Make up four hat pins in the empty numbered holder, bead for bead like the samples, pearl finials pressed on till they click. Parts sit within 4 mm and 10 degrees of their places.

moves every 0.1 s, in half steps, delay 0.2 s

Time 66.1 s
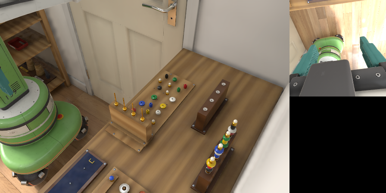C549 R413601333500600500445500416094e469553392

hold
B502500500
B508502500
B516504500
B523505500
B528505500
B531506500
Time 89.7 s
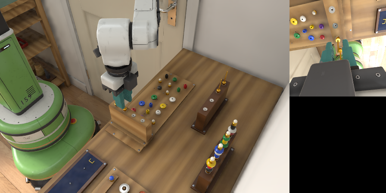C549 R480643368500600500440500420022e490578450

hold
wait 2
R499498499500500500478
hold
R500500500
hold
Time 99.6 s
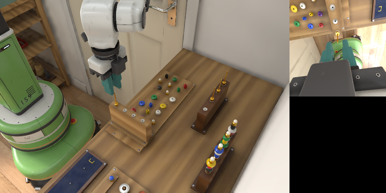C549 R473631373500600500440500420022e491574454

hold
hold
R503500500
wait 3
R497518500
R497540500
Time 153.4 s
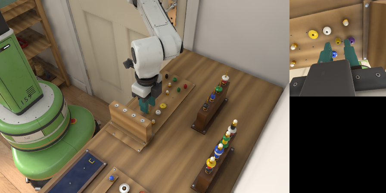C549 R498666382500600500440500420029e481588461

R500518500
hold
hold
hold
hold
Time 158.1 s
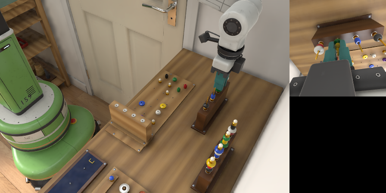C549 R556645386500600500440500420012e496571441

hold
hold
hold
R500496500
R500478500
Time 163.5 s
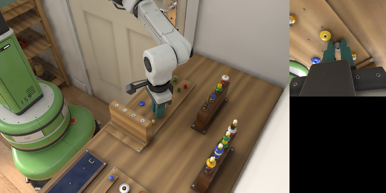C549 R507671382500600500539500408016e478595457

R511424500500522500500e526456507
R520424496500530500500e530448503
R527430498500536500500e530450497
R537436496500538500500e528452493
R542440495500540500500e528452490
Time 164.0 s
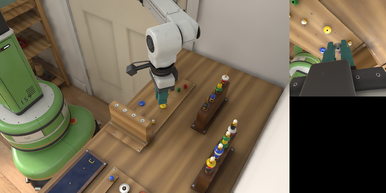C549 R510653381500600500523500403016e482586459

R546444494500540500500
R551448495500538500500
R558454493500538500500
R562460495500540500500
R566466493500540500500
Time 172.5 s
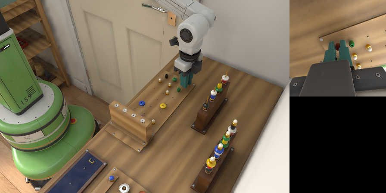C549 R534666411500600500427500432012e479583469

R509406449500492500500
R513416433501492501500
R515426422500490503500
R518438413500490500500e543468433
R517450404499490499500e541470426
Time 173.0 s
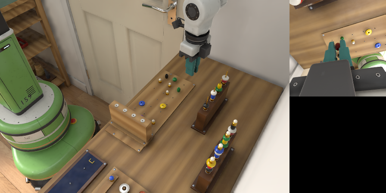C549 R536640398500600500432500426012e488570462

R519464400500490500500e536478416
R519480403500492500500e530488411
R517496420499494499500e521496424
R512506446499496499500
R506508473
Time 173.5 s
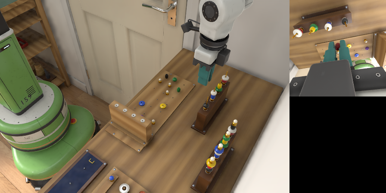C549 R541630376499600500438500421012e496565445

hold
hold
hold
R499512501
R500524500
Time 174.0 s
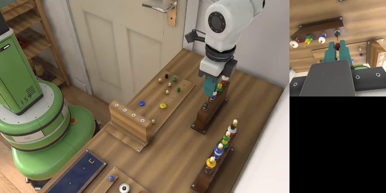C549 R542631368500600500440500420012e498565438

R500532500
R500536500
R499540501
R499540501
R497528500
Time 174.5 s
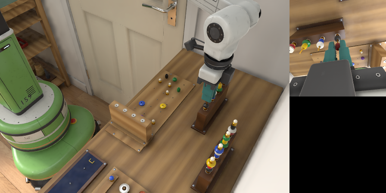C549 R542639368500600500440500420012e497569437

hold
R500502500
hold
R500502500500500500510
hold
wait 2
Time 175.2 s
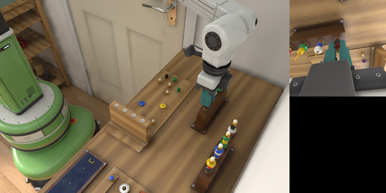C549 R542643368500600500440500420012e496572436

R500494500
R500474500
R499452504e508470512
R487440532
R473444562
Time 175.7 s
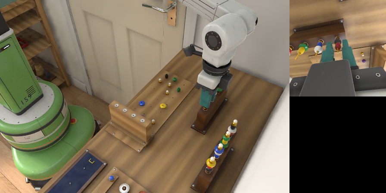C549 R542642368500600500440500420022e496571436

R462468585
R456496598
R455516602e456510601
R455528602e451508594
R456538598
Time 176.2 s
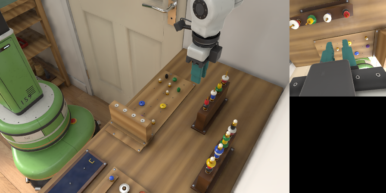C549 R534632388500600499440500420022e490568461

R456546595
R458554592
R461562586
R466572578
R470578565e450530533
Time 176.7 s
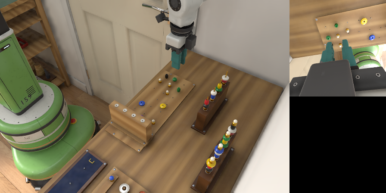C549 R524642411500600499440500420022e477572478

R479568546
R488550527
R495528512
hold
hold
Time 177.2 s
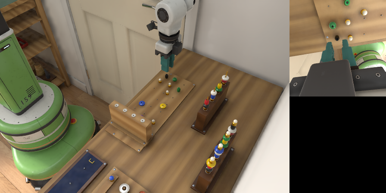C549 R517660426500600500440500420022e465580487

hold
hold
R500516500
R500532500
R500540500
R500534500
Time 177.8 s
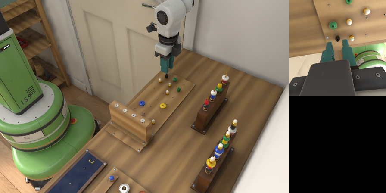C549 R517664426500600500440500420022e464583486

R500526500
R500516500
R499508499
hold
R500500500
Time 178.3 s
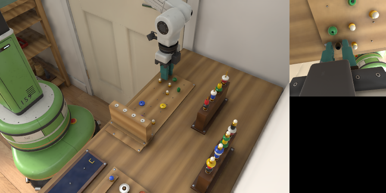C549 R517671426500600500440500420022e464586484

hold
R500500500500500500478
hold
hold
hold
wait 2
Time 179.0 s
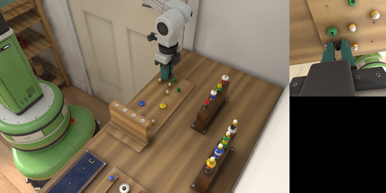C549 R517671426500600500440500420013e464586484

hold
hold
R500476500
R501452499e508472512
R507426495e516458512
R517410488e524452506
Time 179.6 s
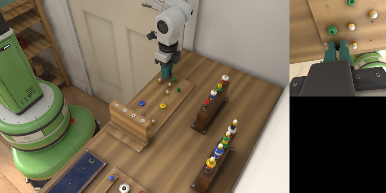C549 R517668426500600500440500420012e464585484

R532404478
R547412467
R559422459
R566430455
R572440449e560462444
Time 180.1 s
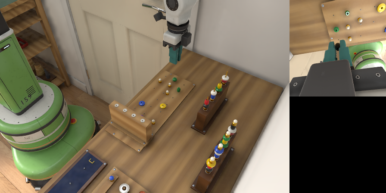C549 R527643419500600500440500420012e474572482

R576450445
R581460444
R583470443
R584482441
R580494443e544482405
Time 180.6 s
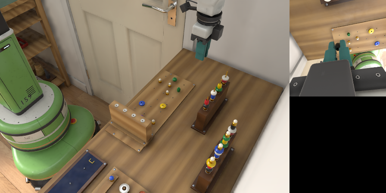C549 R547631405499600500440499420012e489565463

R563504455
R546508471
R524506486
R507502495
hold
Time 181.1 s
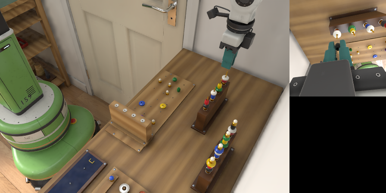C549 R562631395499600500440499420012e497562445

R499500501
R499502501
R499512501
R500524500
R500528500
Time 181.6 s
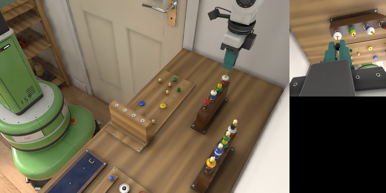C549 R562631395500600500440500420012e497563445

R500526500
R500530500
R500532500
R499522501
R499506501
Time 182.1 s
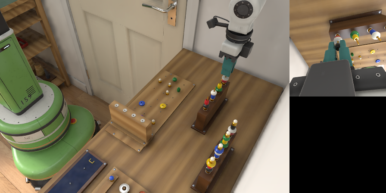C549 R562639395500600500440500420012e496566443

hold
hold
R500500500501498499514
hold
R500500500500500500500
hold
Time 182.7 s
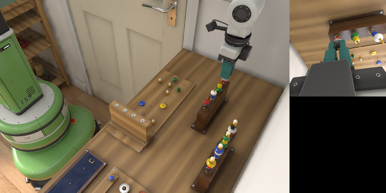C549 R562641395500600500440500420012e496568443

hold
hold
hold
hold
R499488501
R499468501
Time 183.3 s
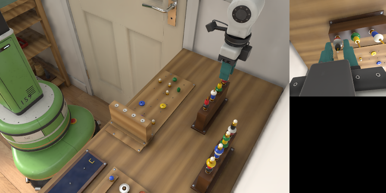C549 R562641395500600500440500420026e496568443

R482460513
R452468532e482488570
R431488551e468496593
R423508557e460508594
R422528555e454520585
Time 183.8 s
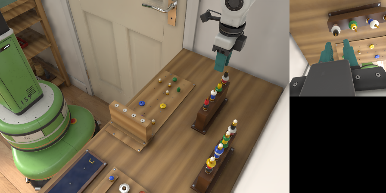C549 R556634399501600500440500420026e494565451

R422540555
R424550553
R431558548
R438566544
R446572538e456536533
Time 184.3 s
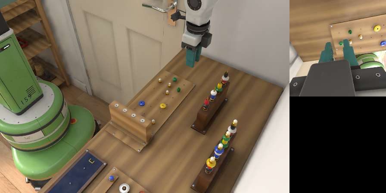C549 R535644414501600500440500420026e482571473

R460568528e467528521
R474554517
R486534509
hold
hold
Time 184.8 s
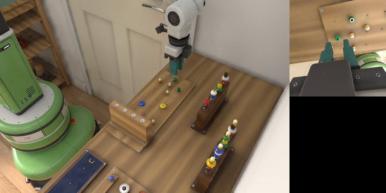C549 R525660421500600500440500420026e471579481

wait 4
R500498500
hold
hold
hold
R500518500
R500534500
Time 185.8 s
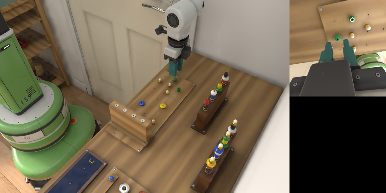C549 R524661422500600500440500420026e471580481

R500542500
R500538500
R500530500
R500518500
hold
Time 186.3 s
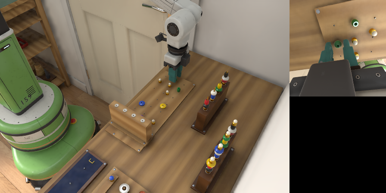C549 R525670422500600500440500420026e470585478

R500502500
hold
hold
R500498500500500500474
hold
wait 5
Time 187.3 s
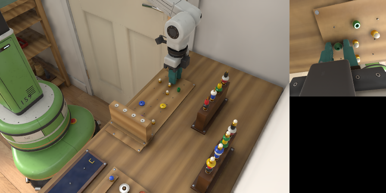C549 R525671422500600500440500420026e470586478

hold
hold
hold
R499476499
R500448497e506470514
R507418493e516452515
